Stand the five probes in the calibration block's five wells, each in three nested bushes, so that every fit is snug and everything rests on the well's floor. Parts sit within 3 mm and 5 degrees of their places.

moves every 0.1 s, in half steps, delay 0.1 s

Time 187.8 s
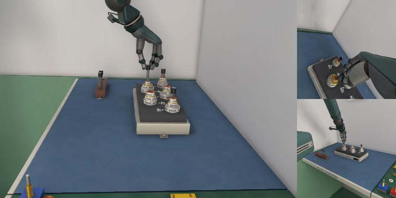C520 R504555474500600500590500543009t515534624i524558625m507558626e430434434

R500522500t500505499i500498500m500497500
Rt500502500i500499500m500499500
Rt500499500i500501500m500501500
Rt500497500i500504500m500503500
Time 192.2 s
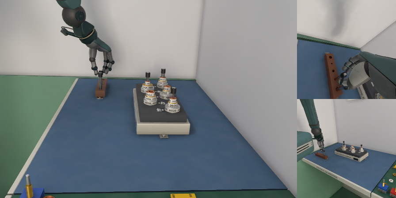C520 R459567506500600500571500571023t515528625i524566625m507566625e415435456

Rt500506500i500495500m500495500
Rt500505500i500494500m500495500
Rt500505500i500495500m500495500
Rt500505500i500494500m500495500
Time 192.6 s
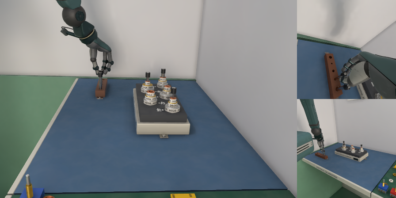C520 R459567506500600500571500571010t515534625i524559626m506560626e415435456

Rt500503499i499498499m500499499
Rt501507497i499498498m500498498
hold
Rm500498499
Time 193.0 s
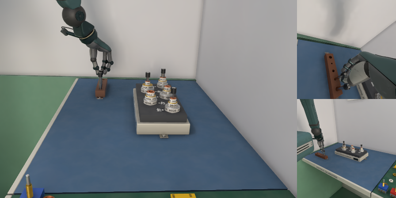C520 R459567505500600500571500571009t515535624i524559625m506559625e415435456

hold
Rt500505499i499497500
hold
R500498500
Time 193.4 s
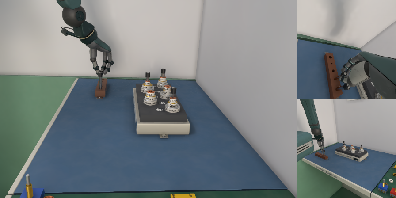C520 R459567506500600500571500571009t515535624i524559626m506560625e415435456

R500488500
R501474498
R501454498
R506438494500502500500
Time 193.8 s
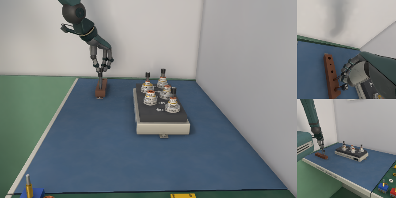C520 R459562505500600500571500571009t515535624i524559626m506560625e413431454

R524434481500506500500
R545440467500510500500
R565448453499516502500
R576452445499518502500
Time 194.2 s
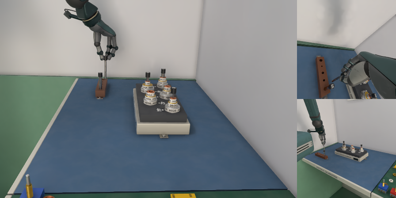C520 R467549499500600500575500566009t515535624i524559626m506560625e413422447

R584454440500518500500
R586454435500518500500
R589456434500520500500
R589456434500518500500
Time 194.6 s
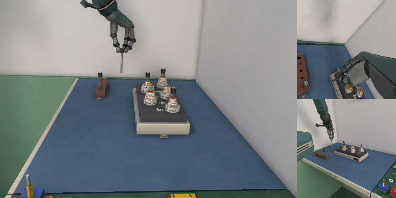C520 R484540487500600500584500554009t515535624i524559626m506560625e417418438

R589456434501518498500
R587456433501518498500
R587456433500518500500
R589462434500516500500
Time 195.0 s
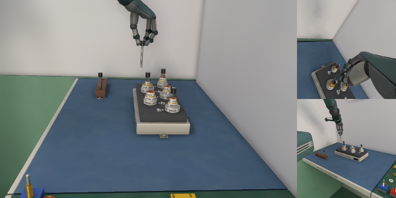C520 R503531474500600500590500543009t515535624i524559626m506560625e421418430

R586484435498514499500
R580512438498514499500
R557540456500510500500
R531556476501506498500
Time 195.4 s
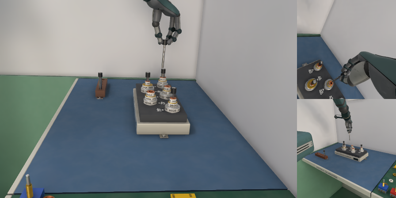C520 R518532463499600500594501534009t515535624i524559626m506560625e428425425

R510550489
R503532495
R502514496
R501506498
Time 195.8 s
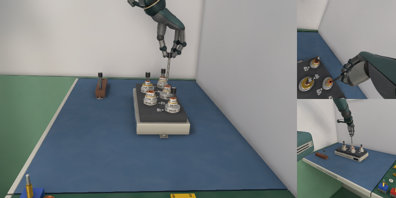C520 R520540461500600500594500533009t515535624i524559626m506560625e431430426

R500500500
hold
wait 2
R501508503
R502518505
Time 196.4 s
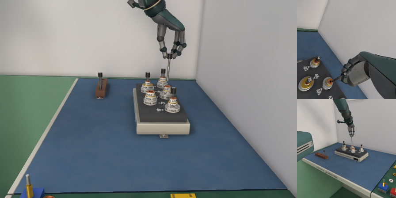C520 R520540461500600500594500533009t515535624i524559626m506560625e431430426

R502520505
R501518503
R500514500
R498512499
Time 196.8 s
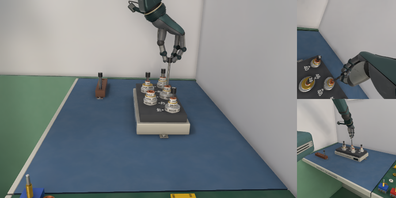C520 R520544462500600500594500533009t515535624i524559626m506560625e432433427

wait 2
R500500500
hold
R500502500
R499508497
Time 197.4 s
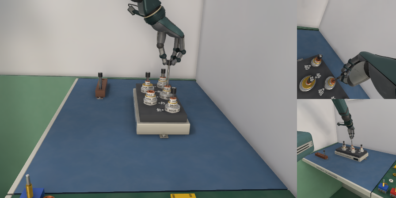C520 R520545462500600500594500533009t515535624i524559626m506560625e432433427

R497516496
R497532496
R497542496
R499546497
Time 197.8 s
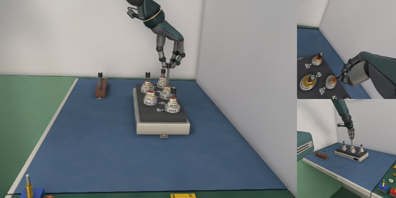C520 R520550462500600500594500533009t515535624i524559626m506560625e434437427

R500544500
R500534500
R500520500t500504499
R498510499t500501500i500499500m500499500
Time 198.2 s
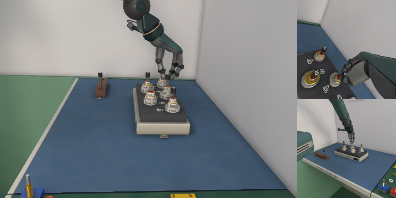C520 R520558462500600500594500533009t515535624i524559626m506560625e436442428

Rt500499500i500501500m500501500
Rt500497500i500504500m500503500
Rt500495500i500506500m500505500
Ri500506500m500506500
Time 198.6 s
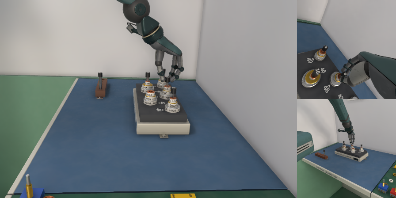C520 R520559461500600500594500533014t515533625i524561626m506562625e436442428

Ri500503500m500503500
Rm500499500
Rm500499500
Rm500499500
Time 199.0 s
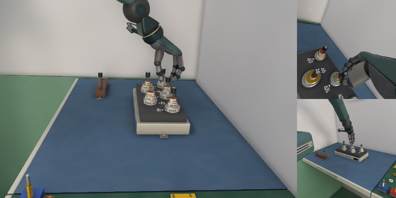C520 R519559461500600500594500533020t515529625i524565626m506565625e436442428

Ri500499500
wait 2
R500488500
R497476501t500498500i500502500m500502500
R484460509500498500500
R464454522500494500500
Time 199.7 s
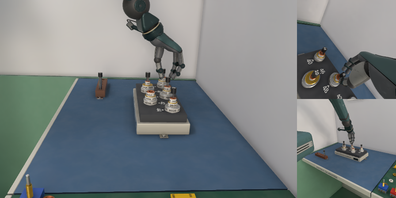C520 R518554462500600500594500534023t514528625i524566626m506566625e434438428

R440464536500490500500
R421484547499488502500
R410502554499486502500
R407512557499484502500
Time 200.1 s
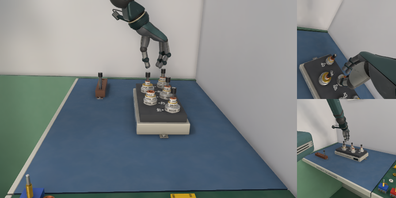C520 R503550471500600500591500542024t514527625i524566626m506567625e428429432

R404516558500482500500
R404518558500482500500
R405516560500482500500
R405516560499482502500
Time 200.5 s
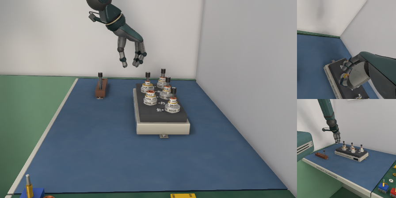C520 R484553482501600500585499553024t514527625i524566626m506567625e422426439

R406516559499482502500
R409516556500482500500
R420512548500484500500
R436510539500486500500
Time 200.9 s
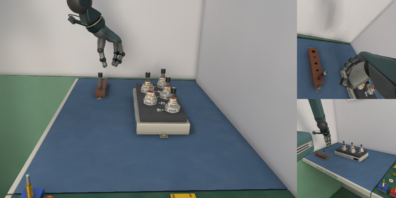C520 R466556493501600500577500564024t514527625i524566626m506567625e416425447

R456508529500490500500
R472506519
R485502510499498502500
R494500503
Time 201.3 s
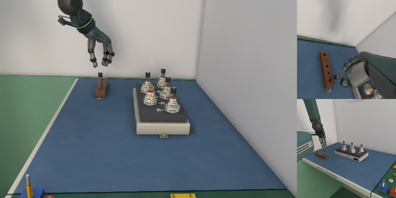C520 R459557497500600500574500568024t514527625i524566626m506567625e413425450

R499498502500500500500
R500500500
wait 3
R502508501
R502520501
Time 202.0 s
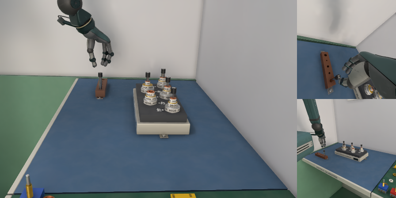C520 R459557497500600500574500568024t514527625i524566626m506567625e413425450

R504536502
R504544502
R502538501
R500524500
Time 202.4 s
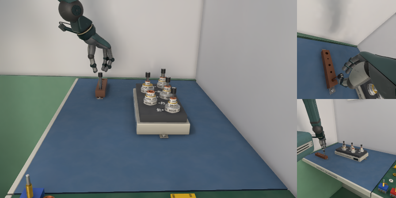C520 R459565497500600500574500568024t514527625i524566626m506567625e416432452

hold
R500502500
hold
Rt501507500i500493500m500495500
R500500500
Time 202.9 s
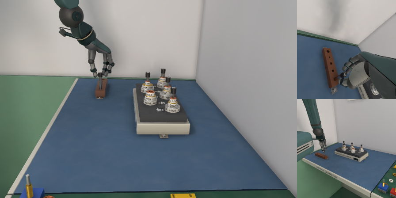C520 R459567497500600500574500568024t514527625i524566626m506566625e416433453

Rt500506500i500493500m500495500
Rt500506500i500493500m500495500
Rt500506500i500493500m500495500
Rt500500499i500498499m500495500
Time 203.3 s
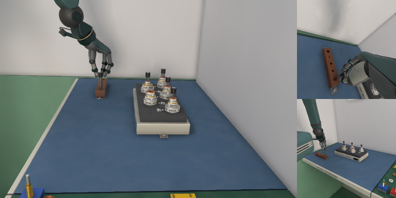C520 R459567497500600500574500568010t515534625i524558627m507560626e416433453

Rt501506498i499496498m500499499
Rt501509497i499496498m500499498
Rt501507498m500500499
Ri499497499
